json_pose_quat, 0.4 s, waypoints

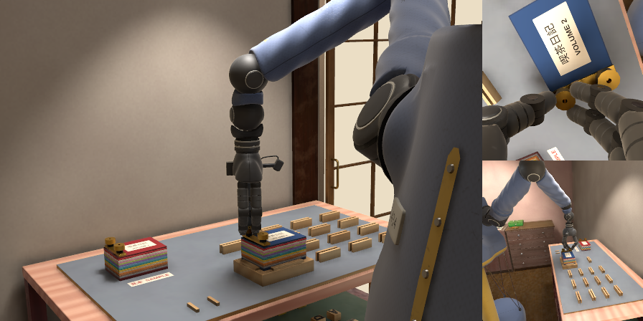R 270 -740 131, 1 0 -100, 0 100 0, 13, tips 0 -19 176, 15 18 177, -15 16 178. Base. Camera 381 585 552, -7 -98 -20, -100 8 -2
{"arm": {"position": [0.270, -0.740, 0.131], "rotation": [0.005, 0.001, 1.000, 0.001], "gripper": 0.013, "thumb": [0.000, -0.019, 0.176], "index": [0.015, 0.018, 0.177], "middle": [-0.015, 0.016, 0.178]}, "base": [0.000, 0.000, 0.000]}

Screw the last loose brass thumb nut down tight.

{"arm": {"position": [0.268, -0.739, 0.131], "rotation": [0.003, 0.380, 0.925, 0.005], "gripper": 0.000, "thumb": [0.000, -0.013, 0.174], "index": [0.015, 0.015, 0.176], "middle": [-0.015, 0.014, 0.177]}}
